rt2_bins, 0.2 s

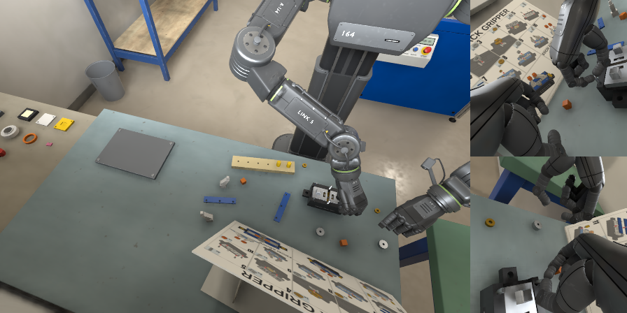R 540 38 53, 6 -5 -100, 71 70 1, 0, tips 15 31 91, 16 44 92, 5 37 56, -8 35 50, -18 34 45. L 564 132 80, 13 -18 -97, -68 70 -22, 13, tips 14 -21 91, 14 -58 91, 5 -37 63, -8 -34 55, -18 -33 50. Base. Camera 855 -162 677, -52 -17 -84, -30 95 -1

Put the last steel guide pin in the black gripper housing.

0 128 128 128 128 128 128 255 128 128 128 128 128 128 128 128 128 128 128 128 128 128 128 128 128 128 128 128 128 213 128 128 128 128 128 128 128 128 128 128 128 128 128 128 128 128 128 128
